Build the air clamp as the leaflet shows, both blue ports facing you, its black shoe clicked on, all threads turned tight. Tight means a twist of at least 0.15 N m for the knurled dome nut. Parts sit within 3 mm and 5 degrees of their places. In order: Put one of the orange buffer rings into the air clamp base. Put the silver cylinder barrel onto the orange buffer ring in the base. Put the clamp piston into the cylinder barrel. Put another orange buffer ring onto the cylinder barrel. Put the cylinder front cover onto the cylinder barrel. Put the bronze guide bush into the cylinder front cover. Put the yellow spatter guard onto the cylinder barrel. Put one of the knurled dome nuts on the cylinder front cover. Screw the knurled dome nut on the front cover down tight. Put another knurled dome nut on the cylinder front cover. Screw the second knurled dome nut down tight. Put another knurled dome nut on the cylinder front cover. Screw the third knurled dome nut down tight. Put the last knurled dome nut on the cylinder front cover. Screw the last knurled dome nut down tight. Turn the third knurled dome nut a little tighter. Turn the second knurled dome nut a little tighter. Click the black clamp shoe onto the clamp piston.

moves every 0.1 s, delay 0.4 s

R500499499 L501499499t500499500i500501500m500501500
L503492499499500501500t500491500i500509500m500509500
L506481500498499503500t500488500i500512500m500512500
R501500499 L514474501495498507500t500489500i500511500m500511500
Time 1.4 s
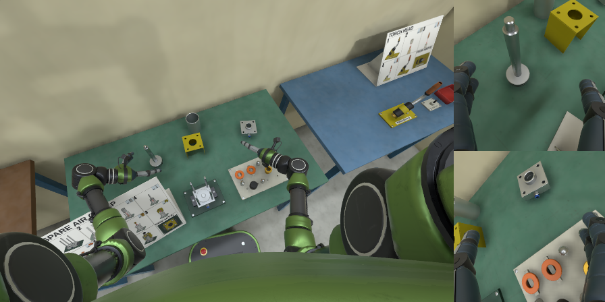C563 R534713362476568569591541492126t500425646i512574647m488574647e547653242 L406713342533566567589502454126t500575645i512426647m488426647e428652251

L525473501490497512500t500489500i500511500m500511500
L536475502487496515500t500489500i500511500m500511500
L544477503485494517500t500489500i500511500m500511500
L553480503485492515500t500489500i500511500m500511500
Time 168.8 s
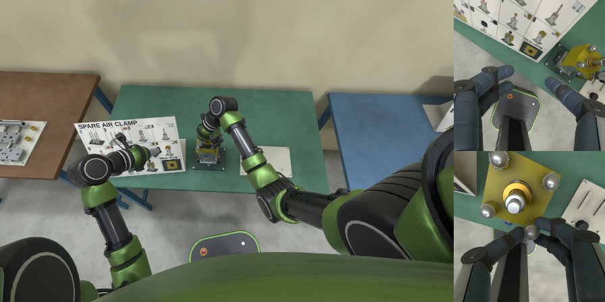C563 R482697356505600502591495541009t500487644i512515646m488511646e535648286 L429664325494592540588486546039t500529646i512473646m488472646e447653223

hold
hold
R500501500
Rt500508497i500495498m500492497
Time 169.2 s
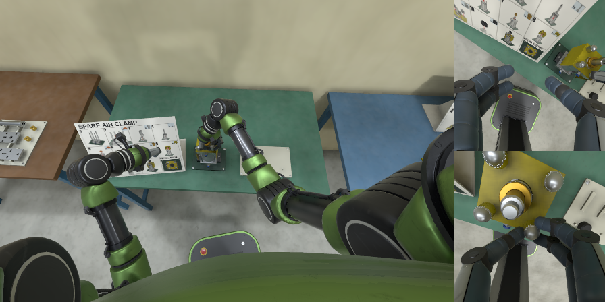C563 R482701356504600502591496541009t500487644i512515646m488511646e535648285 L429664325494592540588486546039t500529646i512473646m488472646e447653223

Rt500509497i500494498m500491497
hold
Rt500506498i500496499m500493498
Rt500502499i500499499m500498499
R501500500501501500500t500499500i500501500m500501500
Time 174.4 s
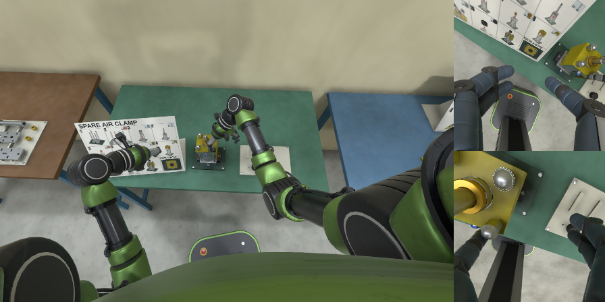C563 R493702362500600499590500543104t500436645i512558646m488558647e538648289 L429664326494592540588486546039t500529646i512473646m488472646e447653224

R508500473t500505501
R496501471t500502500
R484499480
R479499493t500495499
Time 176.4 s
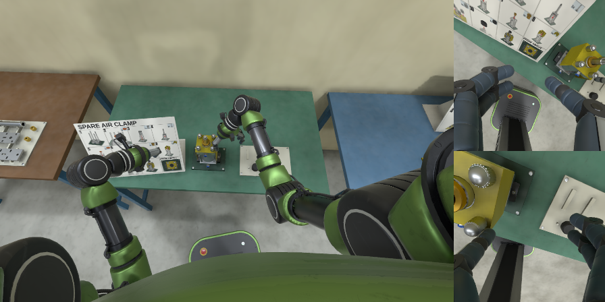C563 R498702360500600500592500540093t500447646i512558646m488558647e540649285 L429664325494592540588486546039t500529646i512473646m488472646e447653223

R501500529t500480497
R506499523t500480497
R509499515t500483497
R506498506t500487497
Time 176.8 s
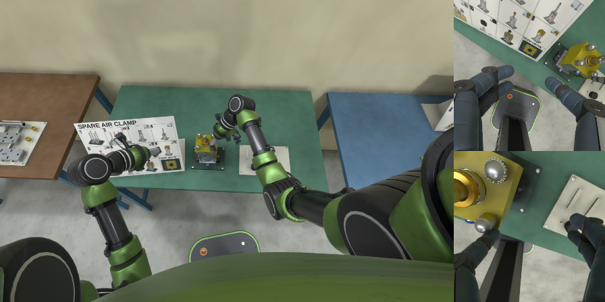C563 R494702361500600498590501544088t500452647i512558646m488558647e537648289 L428664326494591540588486546039t500529646i512473646m488472646e445653225

R502497499
R499497498t500494498
Rt500496498
Rt500498498
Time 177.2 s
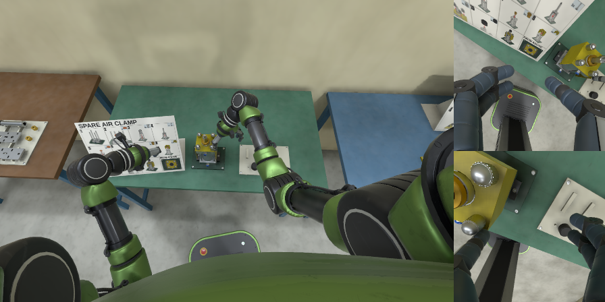C563 R498703364500600497588501548103t500438646i512558646m488558647e538647293 L428664326494591540588486546039t500529646i512473646m488472646e445653226

Rt500499499
Rt500500499
Rt500501500
R497497501
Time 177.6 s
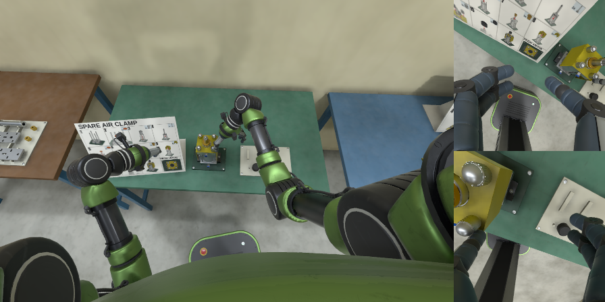C563 R501703361501600499589500545106t500435645i512558646m488558647e541649287 L429664325494592540588486546039t500529646i512473646m488472646e447653223

R494497497t500502501
R489497492t500503501
R484497492
R480498494t500500501
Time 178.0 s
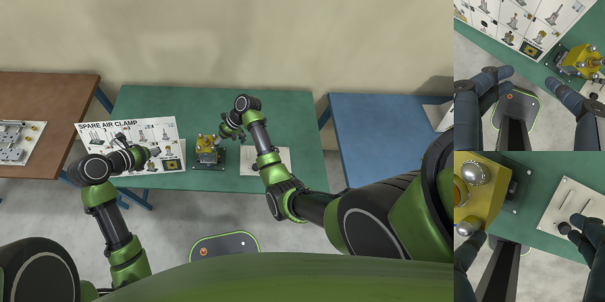C563 R501703361501600499590499543105t500436644i512558646m488558647e541649287 L429664325494592540588486546039t500529646i512473646m488472646e447653223

R479499500t500497500
R480499506t500493499
R484499508t500489498
Rt500485498
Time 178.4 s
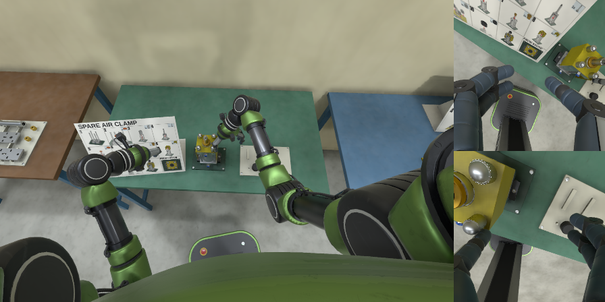C563 R499702359501600499591500542098t500443646i512558646m488558647e541649285 L429664325494592540588486546039t500529646i512473646m488472646e447653223

Rt500482497
Rt500480497
Rt500478496
Rt500476495
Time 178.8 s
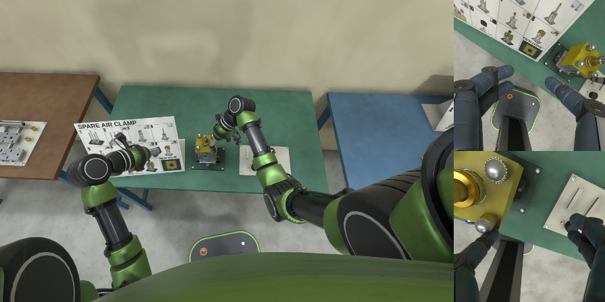C563 R494702360500600498590500543089t500452647i512558646m488558647e538649287 L428664326494591540588486546039t500529646i512473646m488472646e445653224

Rt500478495
Rt500491497
R499500501t500507502
R502499505t500512503
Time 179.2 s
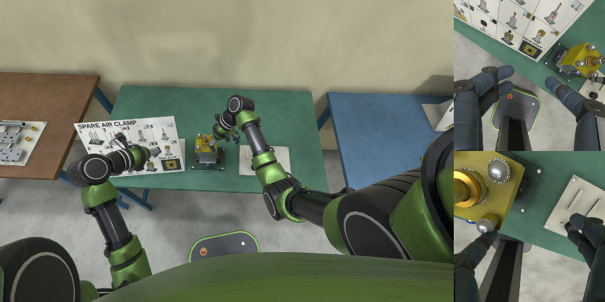C563 R494702360500600498590501544093t500448647i512558646m488558647e538648288 L428664326494592540588486546039t500529646i512473646m488472646e445653224

R504498511t500511503
R509499516t500506501
R514499516t500504501
R520500508t500506501
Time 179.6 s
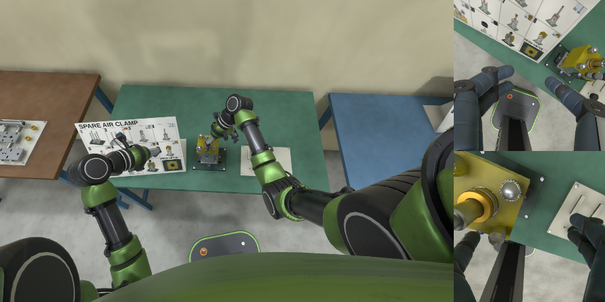C563 R493702360500600499591500542111t500429643i512558646m488558647e540648287 L429664325494592540588485546039t500529646i512473646m488472646e448653222

R522500498t500508501
R520500487t500508501
R515500480t500506501
R511500479
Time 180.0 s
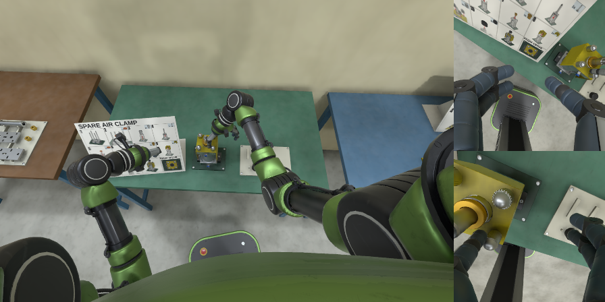C563 R494702365500600500591500541105t500435644i512558646m488558647e538647291 L429664325494592540588486546039t500529646i512473646m488472646e447653223

hold
Rt500508501
Rt500508501
Rt500509502
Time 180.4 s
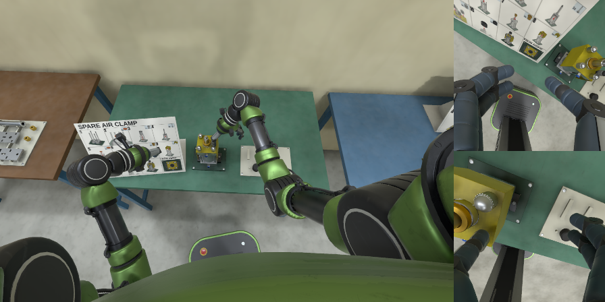C563 R499702365500600501592500538102t500438645i512558646m488558647e541648287 L429664324494592539588486546039t500529646i512473646m488472646e448653221

hold
Rt500510501i500495500m500497500
R506501489t500513500i500487500m500489500
R505501495i500487500m500489500
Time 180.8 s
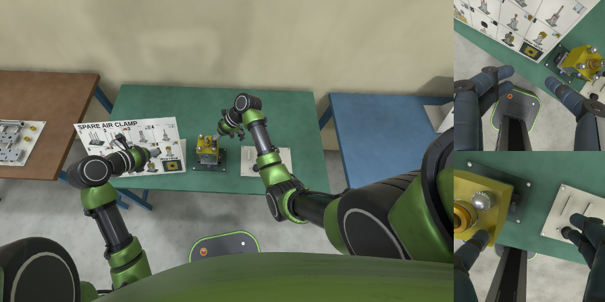C564 R500702363500600502594499534102t500439645i512558646m488558647e543649283 L430664323494592539588485546039t500529646i512473646m488472646e449653219

R503501501t500513500i500487500m500489499
R502498506t500515501i500488500m500489500
R500488504500491501500t500515501i500488500m500488500
R492474503503491502500t500513500i500488500m500488500
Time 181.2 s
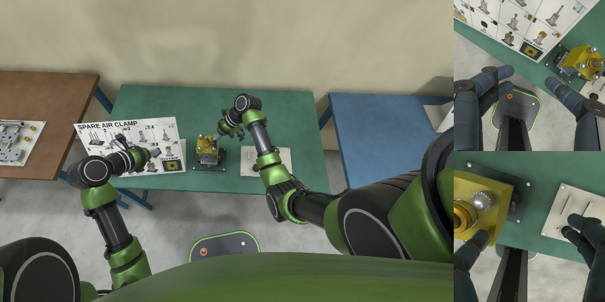C564 R500702363500600502594499533097t500439645i512553646m488554647e543649283 L430664323494592539588485546039t500529646i512473646m488472646e449653220

R480468491506488503500t500512500i500488500m500488500
R470467481508485504500t500512500i500488500m500488500
R473475480507487503500t500512500i500494500m500488500
R483484485t500512500i500495500m500495500
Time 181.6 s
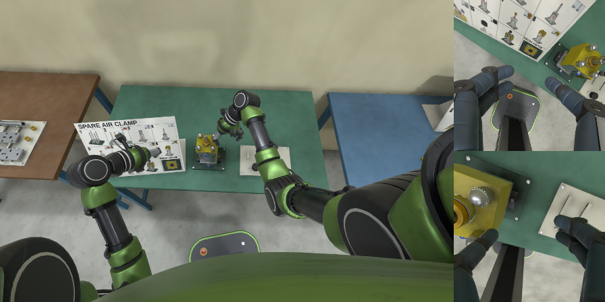C563 R499701366500600500592500539068t500453645i512537646m488540647e540647290 L429664325494591540588486546039t500529646i512473646m488472646e447653223

Rt500511500i500496500m500495500
R499497497501499501500t500507498i500492498m500494498
Rt500502500i500498500m500498500
R500500500t500506498i500496499m500496499
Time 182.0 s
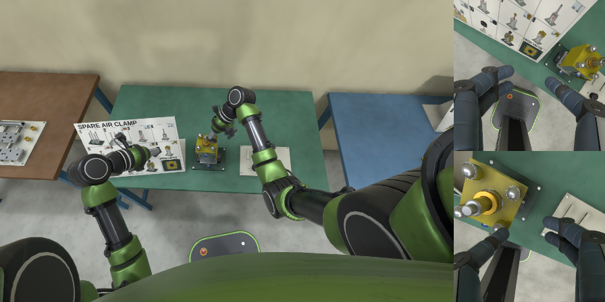C563 R492692362496600507586500551040t500467645i512524646m488525647e539648287 L429664325494592540588486546039t500529646i512473646m488472646e447653222

Rt500514495i500491497m500491497
Rt500501500i500499500m500499500
Rt500495503i500505502m500504502
R499500497499499500500m500506502
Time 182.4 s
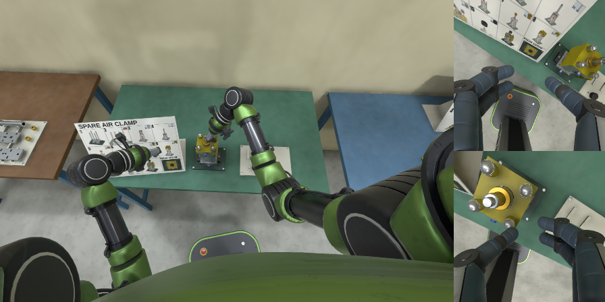C563 R490690361495599509585499553024t500477644i512518646m488519646e538648287 L429664325494592540588486546039t500529646i512473646m488472646e447653223

R488507490496494498500i500504501
R476516483493489495500t500499500
R474524482492488495500
R480528486494491496500
